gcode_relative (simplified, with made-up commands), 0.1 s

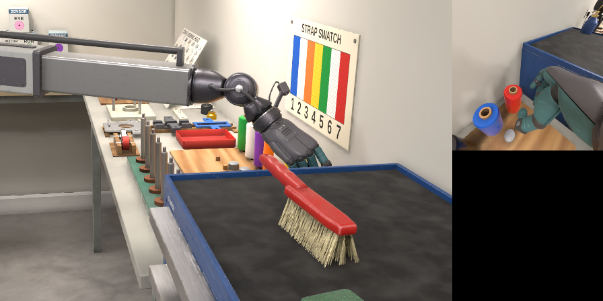R 902 -365 154, 47 17 -87, 35 -94 0, 29, tips 16 15 107, 16 81 107, 7 36 86, -9 31 78, -18 33 71. Base. Camera 368 -1589 589, 26 92 -28, 96 -26 4

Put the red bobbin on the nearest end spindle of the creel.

G91 G1 X0.4 Y-0.2 Z-0.5 A0.0 B0.0 C0.0 S28.7
M100 (base) 13.8 0.9 0.0
